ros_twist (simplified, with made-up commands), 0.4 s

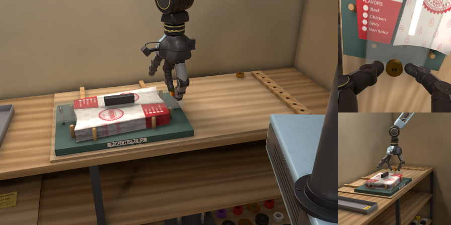R 569 428 105, 0 0 -100, 91 42 0, 37, tips 0 -32 176, 30 125 157, 0 29 178, -30 125 157. Camera -432 396 582, 87 4 -49, 4 -100 -1

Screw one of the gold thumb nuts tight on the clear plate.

twist: {linear: {x: -0.002, y: 0.001, z: 0.000}, angular: {x: -0.01, y: 0.01, z: 1.88}}
gripper: {position: 0.029}
thumb: {thumb_x: 0.000, thumb_y: 0.014, thumb_z: 0.000}
index: {index_x: 0.000, index_y: 0.000, index_z: 0.000}
middle: {middle_x: 0.000, middle_y: -0.009, middle_z: 0.000}
ring: {ring_x: 0.000, ring_y: 0.000, ring_z: 0.000}
